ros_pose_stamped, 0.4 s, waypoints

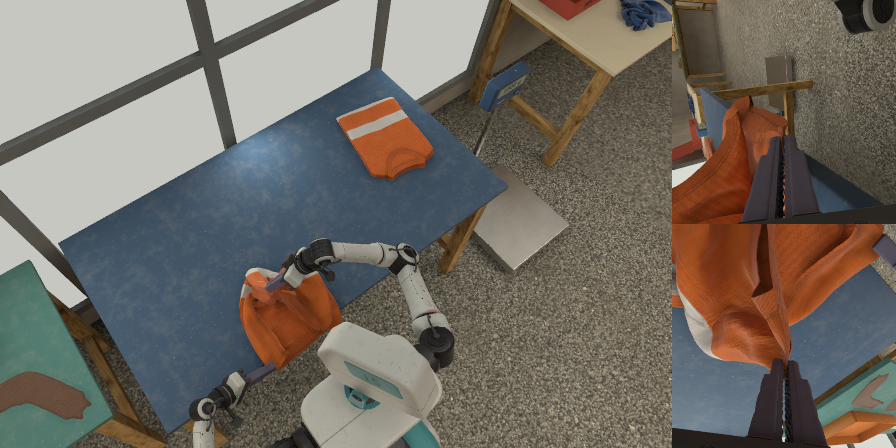R 508 9 184, 29 55 -78, -53 78 34, 4. L 340 134 22, 7 -88 -47, -9 47 -88, 3. Base. Camera -87 248 1684, 38 -31 -87, -59 -80 3
right_pose: {position: {x: 0.5083, y: 0.0090, z: 0.1835}, orientation: {x: -0.231, y: 0.916, z: 0.242, w: 0.222}}
right_gripper: {position: 0.0038}
left_pose: {position: {x: 0.3402, y: 0.1338, z: 0.0220}, orientation: {x: -0.056, y: 0.857, z: -0.513, w: 0.005}}
left_gripper: {position: 0.0030}
base: {forward: 0.0000, left: 0.0000, turn_left: 0.000}

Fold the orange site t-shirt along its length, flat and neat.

right_pose: {position: {x: 0.4996, y: 0.0117, z: 0.1885}, orientation: {x: -0.285, y: 0.902, z: 0.210, w: 0.248}}
right_gripper: {position: 0.0035}
left_pose: {position: {x: 0.3401, y: 0.1339, z: 0.0220}, orientation: {x: -0.056, y: 0.857, z: -0.513, w: 0.005}}
left_gripper: {position: 0.0012}
